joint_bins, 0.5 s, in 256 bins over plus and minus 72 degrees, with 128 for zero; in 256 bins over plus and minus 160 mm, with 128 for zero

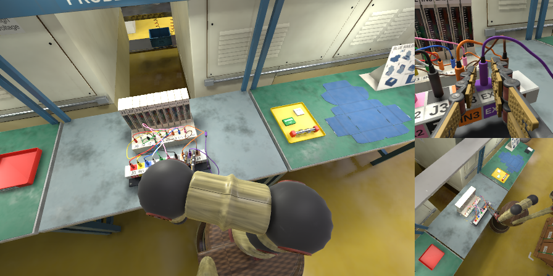R joints -64 6 75 99 -97 82 0, 418 178 141, 94 -32 -14, -32 -95 1, 23. Torso joints 245. Base. Camera 40 180 920, 50 -12 -85, -23 -97 0

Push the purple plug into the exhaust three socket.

120 117 120 139 141 126 120 76 128 128 128 128
